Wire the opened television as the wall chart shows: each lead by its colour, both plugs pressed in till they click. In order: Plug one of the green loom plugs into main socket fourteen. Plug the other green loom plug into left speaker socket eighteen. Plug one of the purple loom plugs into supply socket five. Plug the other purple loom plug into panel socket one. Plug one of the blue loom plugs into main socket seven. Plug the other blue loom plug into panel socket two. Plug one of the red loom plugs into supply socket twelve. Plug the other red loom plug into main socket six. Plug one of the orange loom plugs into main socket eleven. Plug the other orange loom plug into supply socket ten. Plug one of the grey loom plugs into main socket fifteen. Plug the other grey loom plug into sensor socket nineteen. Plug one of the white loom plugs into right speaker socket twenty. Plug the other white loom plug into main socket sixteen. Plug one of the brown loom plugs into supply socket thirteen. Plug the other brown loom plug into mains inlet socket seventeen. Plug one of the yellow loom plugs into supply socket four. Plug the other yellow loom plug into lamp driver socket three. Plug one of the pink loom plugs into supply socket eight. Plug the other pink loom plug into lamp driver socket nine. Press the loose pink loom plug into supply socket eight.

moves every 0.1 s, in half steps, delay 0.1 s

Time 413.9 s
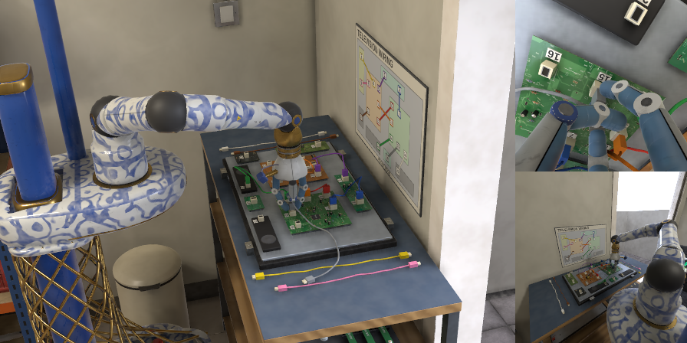C529 R503751646500600500486500599014t500518622i512500649m486502649e438663605

R503510500498512511500
R501512501
R500512500500500503500
R497514497501494496500
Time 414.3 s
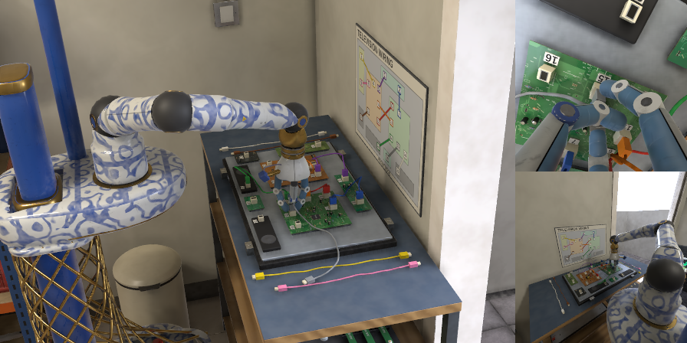C529 R504752646495600499491500600013t500518622i512500649m487502649e441664607

R496516499502492491500
R497516500501496496500
R500516500499502504500t500499499
hold
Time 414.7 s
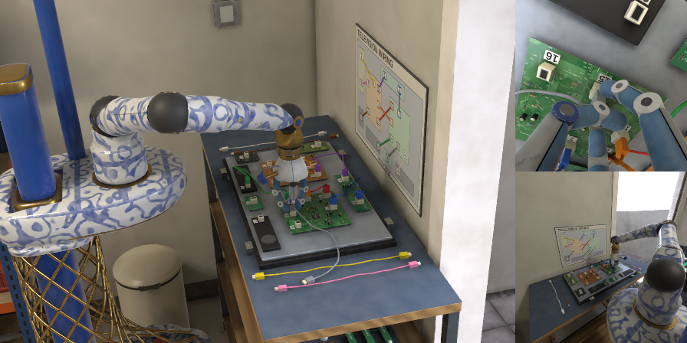C529 R503752647498600499488500599013t500518622i512500648m487502649e439664606

Rt500499500
R499510499
R499508499t500499502
R499508499t500499502
Rt500499503
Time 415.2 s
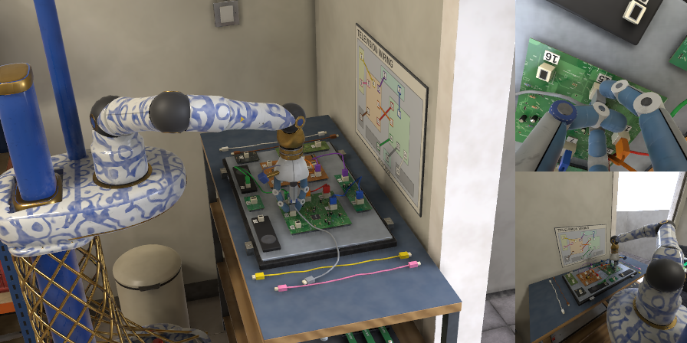C529 R504752647497600499489500599013t500518621i512500648m486502649e440664606

hold
hold
Rt500502496i493501498m508500497
Rt500509488i508505500m492505500
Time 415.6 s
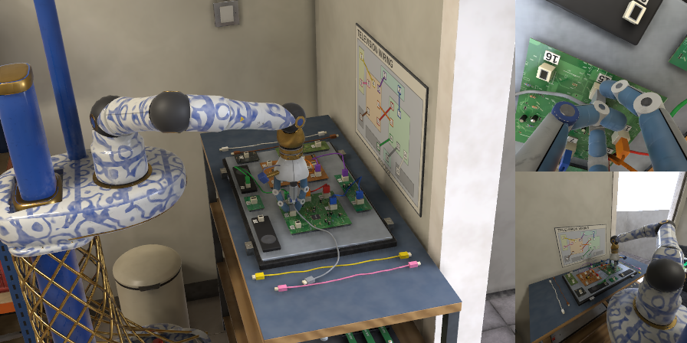C529 R503752646497600499489500599013t500518622i512500648m486502649e440664606

Rt500509488m492505499
Rt500507489i508504499m492505499
Rt500503493i509505500m491506499
Rt500501495i506507500m495506500
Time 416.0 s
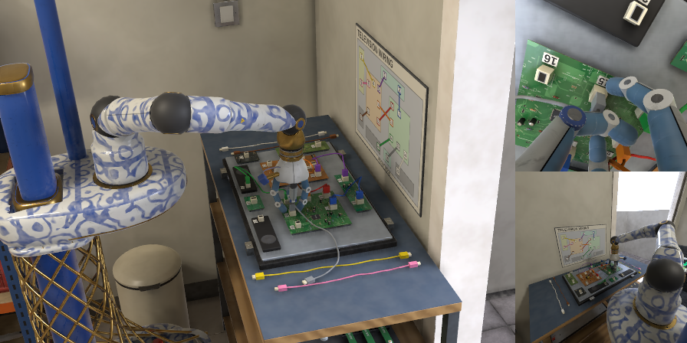C529 R503753646497600499489500599030t500527609i519504648m479506648e440664606

Rt500501495i503507500m498505500
Rt500500495i501506499m501504500
Rt500500496m502502499
Ri500502499
